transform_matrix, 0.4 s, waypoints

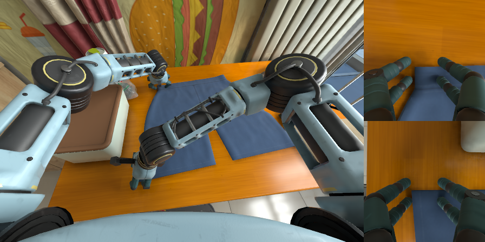R 243 149 23, -6 42 -91, 99 13 0, 41, tips 19 -29 131, 19 29 131, -19 30 131, -19 -30 131. L 704 119 24, 49 9 -87, 20 -98 1, 41, tips 19 28 131, 19 -29 131, -19 -29 131, -19 29 131. Base. Head 0 55. Camera 125 0 508, 57 0 -82, 0 -100 0
right matrix: -0.122 0.991 -0.055 0.243 0.898 0.134 0.418 0.149 0.422 0.002 -0.907 0.023; gripper: 0.041; thumb: 0.019 -0.029 0.131; index: 0.019 0.029 0.131; middle: -0.019 0.030 0.131; ring: -0.019 -0.030 0.131
left matrix: 0.848 0.198 0.492 0.704 0.175 -0.980 0.093 0.119 0.500 0.007 -0.866 0.024; gripper: 0.041; thumb: 0.019 0.028 0.131; index: 0.019 -0.029 0.131; middle: -0.019 -0.029 0.131; ring: -0.019 0.029 0.131
base: 0.000 0.000 0.000
head: 0.001 0.961

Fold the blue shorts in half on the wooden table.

right matrix: -0.120 0.991 -0.059 0.244 0.899 0.134 0.417 0.149 0.421 -0.003 -0.907 0.020; gripper: 0.020; thumb: 0.019 -0.027 0.131; index: 0.019 0.027 0.131; middle: -0.019 0.028 0.131; ring: -0.019 -0.027 0.131
left matrix: 0.850 0.197 0.489 0.704 0.172 -0.980 0.096 0.119 0.499 0.002 -0.867 0.021; gripper: 0.020; thumb: 0.019 0.027 0.131; index: 0.019 -0.026 0.131; middle: -0.019 -0.028 0.131; ring: -0.019 0.028 0.131
head: -0.002 0.960
